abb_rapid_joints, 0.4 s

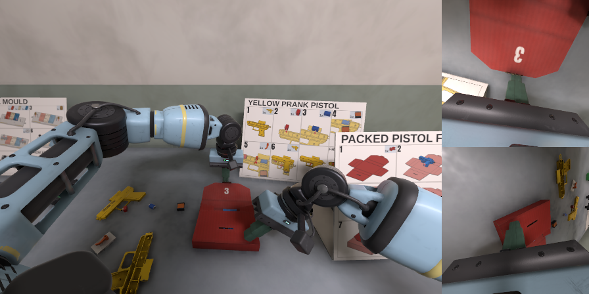R joints 117 16 -87 93 -70 66 -135, 442 87 844, -30 51 -81, -35 73 59, 0. L joints -47 145 70 79 100 -78 68, 613 243 812, 0 1 -100, -45 89 1, 0. Torso joints 307. Base. Camera 222 44 1229, 74 41 -53, 49 -87 0
T_ROB_R: MoveAbsJ [117.0,15.5,-86.7,92.9,-69.8,66.0,-134.5], vmax, fine, tool0;
T_ROB_R: g_MoveTo 0.0;
T_ROB_L: MoveAbsJ [-46.9,145.2,70.5,78.7,100.2,-78.2,68.1], vmax, fine, tool0;
T_ROB_L: g_MoveTo 0.0;
Set_torso [306.6];
Set_base [0.0,0.0,0.0];

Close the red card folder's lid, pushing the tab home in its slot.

T_ROB_R: MoveAbsJ [116.4,15.2,-87.8,92.6,-70.8,65.7,-134.3], vmax, fine, tool0;
T_ROB_R: g_MoveTo 0.1;
T_ROB_L: MoveAbsJ [-45.8,145.4,70.7,79.0,101.2,-79.5,68.2], vmax, fine, tool0;
T_ROB_L: g_MoveTo 0.5;
Set_base [-0.1,-0.1,0.0];
